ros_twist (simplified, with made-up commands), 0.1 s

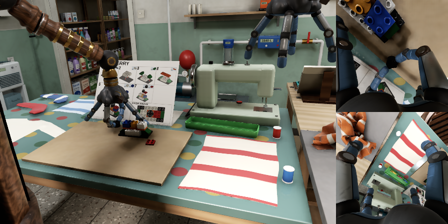R 648 -362 1102, 0 0 -100, 0 100 0, 195, tips 0 -110 179, 109 0 179, 0 109 179, -109 0 179. L 625 300 783, 0 0 -100, -97 -25 0, 34, tips 0 26 163, 142 0 161, 0 -27 162, -146 0 158. Camera -168 -441 1225, 81 48 -35, 49 -87 -5

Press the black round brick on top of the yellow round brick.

right_twist: {linear: {x: 0.000, y: 0.000, z: 0.000}, angular: {x: 0.00, y: 0.00, z: 0.00}}
right_gripper: {position: 0.195}
right_thumb: {thumb_x: 0.000, thumb_y: 0.000, thumb_z: 0.000}
right_index: {index_x: 0.000, index_y: 0.000, index_z: 0.000}
right_middle: {middle_x: 0.000, middle_y: 0.000, middle_z: 0.000}
right_ring: {ring_x: 0.000, ring_y: 0.000, ring_z: 0.000}
left_twist: {linear: {x: 0.000, y: 0.000, z: 0.000}, angular: {x: 0.00, y: 0.00, z: 0.00}}
left_gripper: {position: 0.030}
left_thumb: {thumb_x: 0.000, thumb_y: 0.012, thumb_z: -0.010}
left_index: {index_x: -0.015, index_y: 0.000, index_z: 0.013}
left_middle: {middle_x: 0.000, middle_y: -0.005, middle_z: -0.010}
left_ring: {ring_x: 0.000, ring_y: 0.000, ring_z: 0.000}
